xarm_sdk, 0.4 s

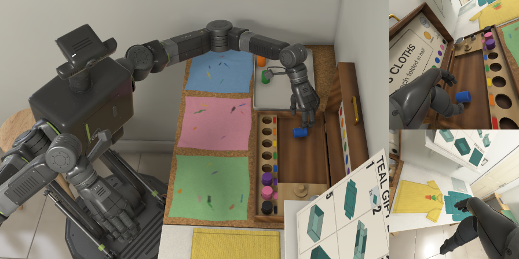R 477 -256 361, 0 0 -100, 100 0 0, 96, tips 15 -12 123, 21 106 124, 4 106 125, -13 107 122, -28 104 102. L 551 469 94, -2 -5 -100, -90 43 0, 54, tips 15 -13 124, 24 -81 125, 6 -82 125, -10 -40 66, -21 -39 60. Base. Camera 1087 -566 1433, -46 45 -77, 77 63 -8
right.set_servo_cartesian([476.6, -255.8, 361.4, -179.8, 0.0, 90.0])
right.set_gripper_position(850)
right.move_thumb(14.9, -12.0, 123.1)
right.move_index(21.1, 105.6, 124.2)
right.move_middle(3.9, 106.3, 125.3)
right.move_ring(-12.6, 106.7, 121.6)
right.move_little(-28.1, 104.4, 102.2)
left.set_servo_cartesian([551.4, 469.3, 93.7, -180.0, -3.4, -115.4])
left.set_gripper_position(476)
left.move_thumb(15.1, -12.8, 124.4)
left.move_index(23.8, -81.3, 125.3)
left.move_middle(6.0, -82.0, 125.2)
left.move_ring(-9.9, -40.2, 66.4)
left.move_little(-20.9, -39.5, 59.6)
base.move(0.0, 0.0, 0.0)

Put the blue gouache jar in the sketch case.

right.set_servo_cartesian([476.2, -255.8, 361.7, -179.9, -0.1, 90.0])
left.set_servo_cartesian([557.3, 472.3, 73.3, -180.2, -8.2, -129.7])
left.set_gripper_position(478)
left.move_thumb(15.3, -12.2, 124.4)
left.move_index(23.8, -81.1, 125.2)
left.move_ring(-10.1, -40.5, 65.7)
left.move_little(-20.7, -39.5, 59.6)
base.move(0.0, -0.1, 0.0)
